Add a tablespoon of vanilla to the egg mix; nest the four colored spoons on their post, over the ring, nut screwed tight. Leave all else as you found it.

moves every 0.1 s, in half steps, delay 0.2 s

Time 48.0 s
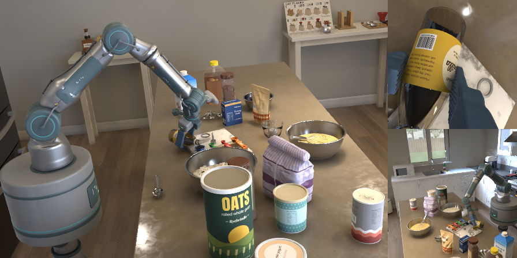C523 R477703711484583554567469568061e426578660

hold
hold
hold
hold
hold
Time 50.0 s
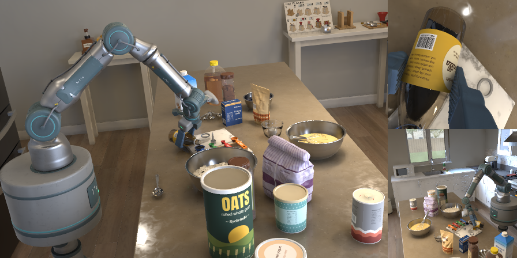C523 R477703711484583554567469568061e426578660

hold
hold
hold
R497490497494500496500
R497484497488500490500
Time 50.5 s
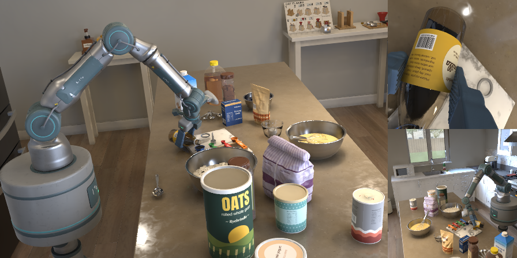C523 R477703711484583554567469568061e426578660

R496476495481500482500
R498472494477500477500
R500472494474500475500
R504472492474500475500
R504466488476496475500
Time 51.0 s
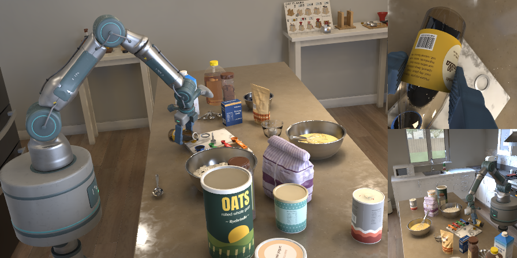C523 R477699710497591540562470572061e418571663

R501458480477490477500
R495446470480482480500
R493436458484476480500
R489432447487472481500
R486436439488470483500
